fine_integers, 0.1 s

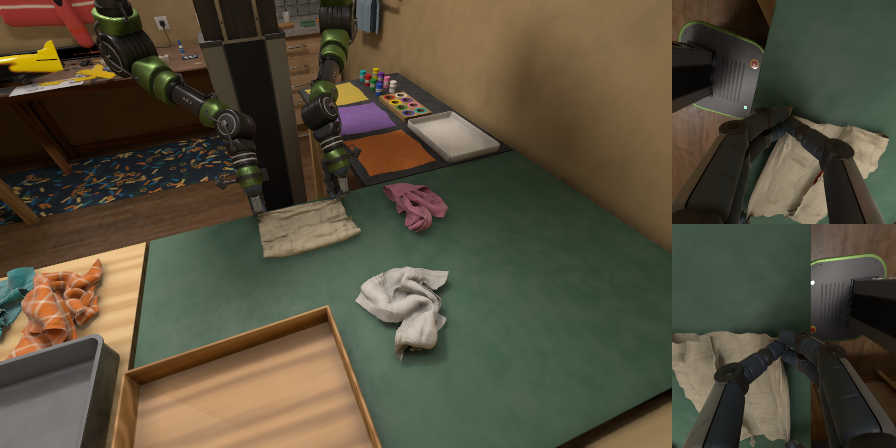R 308 -82 36, 0 0 -100, -100 0 0, 0, tips 0 -6 145, 12 3 147, -12 3 146. L 314 147 34, 0 0 -100, 97 24 0, 0, tips 0 6 145, 12 -3 147, -12 -4 147. Base. Camera 986 -65 600, -68 21 -70, 32 95 -4
30807,-8230,3554,-22155,22236,15,0,0,-617,14544,1152,266,14734,-1152,313,14601,31399,14743,3410,19406,24676,-27,0,0,645,14543,1152,-350,14650,-1151,-378,14732,0,0,0

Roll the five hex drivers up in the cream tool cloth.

32277,-8310,6192,-22084,22172,-308,0,0,2133,12825,1152,-2072,13386,-1151,-1703,13459,32749,14770,5928,19325,24571,232,4,0,-2108,12824,1152,1753,13425,-1151,1969,13364,6,15,2
